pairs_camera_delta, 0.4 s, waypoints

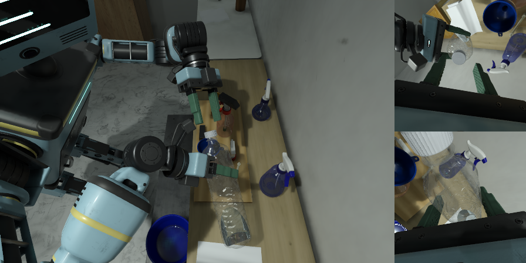R 63 104 515, 81 28 52, 57 -13 -81, 68. L 27 -34 513, 21 98 -1, 75 -15 64, 53. Base. Camera 720, -5 -58 -81

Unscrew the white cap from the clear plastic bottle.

R: position x=+0 y=+0 z=+0 rotation rx=-0.2 ry=+0.2 rz=+0.1 grip=-4 | L: position x=+3 y=+29 z=-1 rotation rx=+0.9 ry=+0.0 rz=-1.5 | base forward=+0 left=+0 turn_left=+0.0
